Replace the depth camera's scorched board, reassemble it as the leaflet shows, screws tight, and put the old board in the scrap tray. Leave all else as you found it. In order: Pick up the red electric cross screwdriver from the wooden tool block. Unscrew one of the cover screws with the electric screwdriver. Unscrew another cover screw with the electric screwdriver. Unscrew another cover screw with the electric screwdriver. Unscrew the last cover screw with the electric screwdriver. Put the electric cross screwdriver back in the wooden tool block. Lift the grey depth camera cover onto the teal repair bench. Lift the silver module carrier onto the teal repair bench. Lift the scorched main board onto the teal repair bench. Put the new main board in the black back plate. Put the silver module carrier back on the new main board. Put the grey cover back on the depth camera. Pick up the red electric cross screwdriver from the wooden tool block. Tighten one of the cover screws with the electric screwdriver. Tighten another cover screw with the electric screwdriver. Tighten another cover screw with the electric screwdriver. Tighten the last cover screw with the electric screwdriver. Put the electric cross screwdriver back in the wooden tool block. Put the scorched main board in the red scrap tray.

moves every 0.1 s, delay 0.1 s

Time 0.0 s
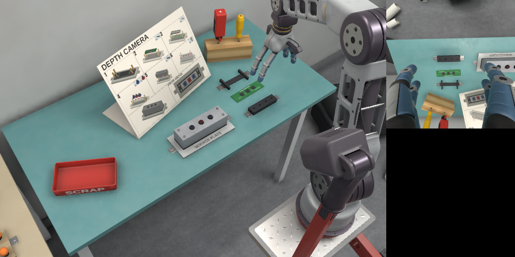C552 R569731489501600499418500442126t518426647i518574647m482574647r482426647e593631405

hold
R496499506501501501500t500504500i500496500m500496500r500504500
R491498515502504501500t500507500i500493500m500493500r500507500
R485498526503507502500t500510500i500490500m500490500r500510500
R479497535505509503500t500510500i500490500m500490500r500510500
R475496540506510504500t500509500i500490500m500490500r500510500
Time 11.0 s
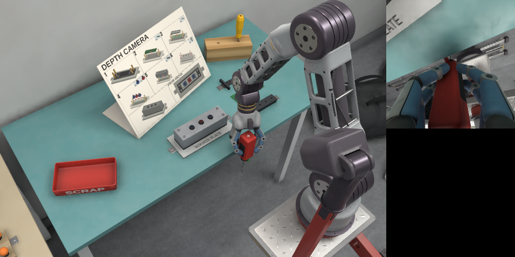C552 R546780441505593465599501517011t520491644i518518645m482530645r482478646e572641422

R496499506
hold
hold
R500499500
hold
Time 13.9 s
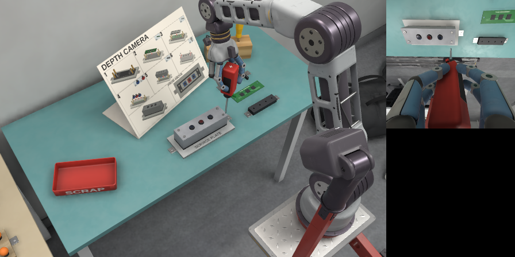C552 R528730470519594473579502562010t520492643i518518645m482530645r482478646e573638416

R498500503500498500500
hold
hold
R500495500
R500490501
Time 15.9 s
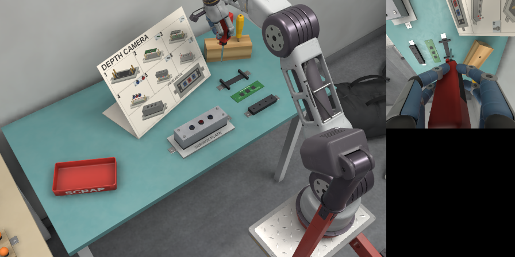C552 R528727532529595514451502587010t520492643i518518645m482530645r482478646e561657442

R501501552502464500500
R501501550502465500500
R501501547501468500500
R501503538501474500500
R500503526501482500500
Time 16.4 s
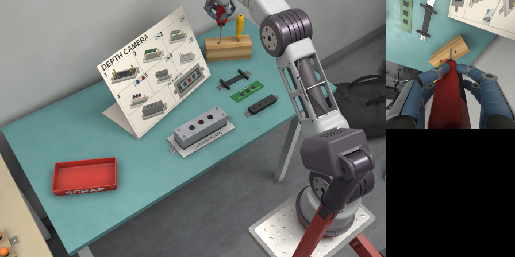C552 R529729559515595528409502542010t520492643i518518645m482530645r482478646e562669455

R500501514501490500500
hold
hold
hold
R499502500
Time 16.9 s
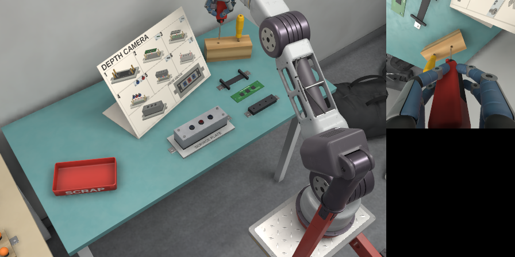C552 R529730564511595530405502530010t520492643i518518645m482530645r482478646e563674459

R499504501
R499506502
R499506502
R499506501
R499506500
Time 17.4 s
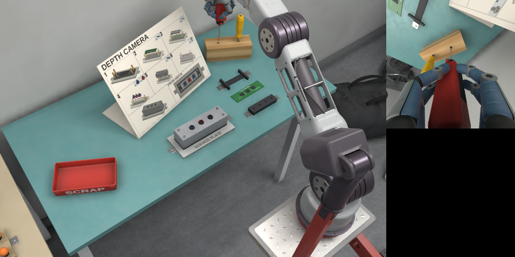C552 R528733565511595530405502530010t520492643i518518645m482530645r482478646e563675460

R500506500
R500506500
R500505500
R500505500
R500503499
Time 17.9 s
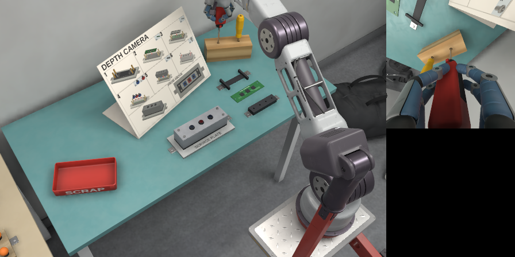C552 R528737565511595530405502530010t520492643i518518645m482530645r482478646e562675460

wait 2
R500499500
R500500500
R500503500
R500507500
R500509500
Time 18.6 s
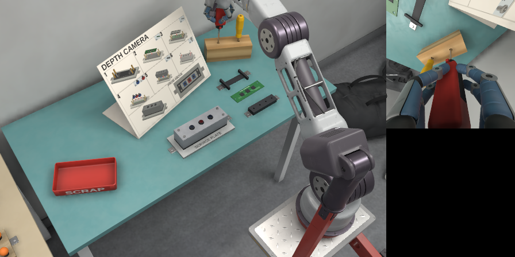C552 R528738565511595531405502530010t520492643i518518645m482530645r482478646e562675460

R500509500
R500509499
R500511499
R500515500
R500517500
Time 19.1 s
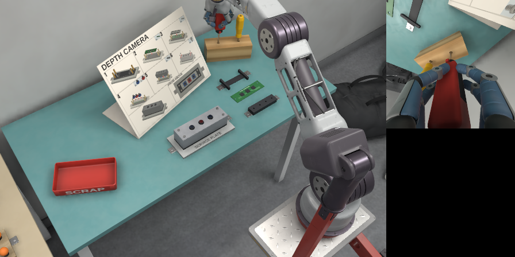C552 R528744565511595531405502530010t520492643i518518645m482530645r482478646e562675460

R500514500
R500508500
R500504499
hold
hold
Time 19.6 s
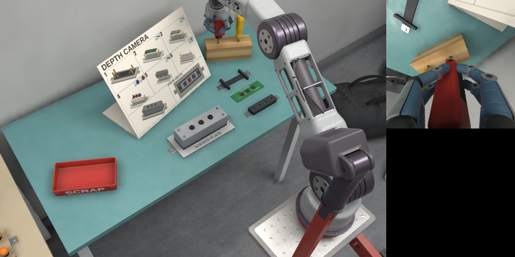C552 R528751565511595531405502530010t520492643i518518645m482530645r482478646e562677461

hold
R500500500t498517490i500468482m500462484r500537481
Rt499499498i500487494m500479494r500518493
Rt499477503i500512501m500501500r500493500
Rt499472503i500521501m500509501r500484500
Rt499470503i500525502m500512502r500484500
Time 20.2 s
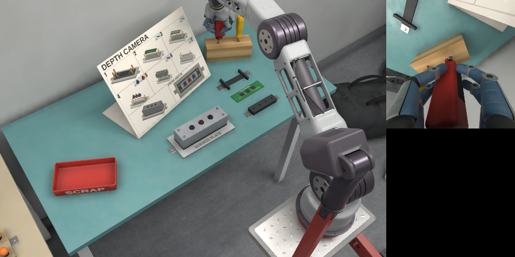C552 R528751565511594531405502530024t520480645i518520645m482530645r482473646e562677461

Rt499485501i500516501m500511501r500487500
Rt499496500i500505500m500504500r500495500
R500500500r500500501
Ri500499500m500499500r500501500
Rm500499500
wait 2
R499491497
